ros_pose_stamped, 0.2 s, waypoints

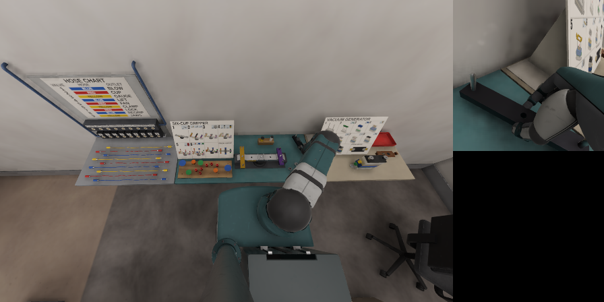R 581 -402 28, 39 15 -91, 35 -94 0, 14, tips 15 26 124, 15 66 125, 6 44 65. Head 0 62. Camera 5 172 1037, 47 0 -88, 0 -100 0
pose: {position: {x: 0.5806, y: -0.4024, z: 0.0284}, orientation: {x: -0.962, y: -0.174, z: -0.209, w: 0.039}}
gripper: {position: 0.0136}
thumb: {thumb_x: 0.0146, thumb_y: 0.0263, thumb_z: 0.1243}
index: {index_x: 0.0154, index_y: 0.0657, index_z: 0.1254}
middle: {middle_x: 0.0064, middle_y: 0.0440, middle_z: 0.0646}
head: {pan: 0.001, tilt: 1.083}

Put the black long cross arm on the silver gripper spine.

pose: {position: {x: 0.5693, y: -0.3450, z: 0.0999}, orientation: {x: -0.962, y: -0.174, z: -0.209, w: 0.038}}
gripper: {position: 0.0001}
thumb: {thumb_x: 0.0163, thumb_y: 0.0428, thumb_z: 0.1201}
index: {index_x: 0.0179, index_y: 0.0485, index_z: 0.1203}
middle: {middle_x: 0.0064, middle_y: 0.0450, middle_z: 0.0627}
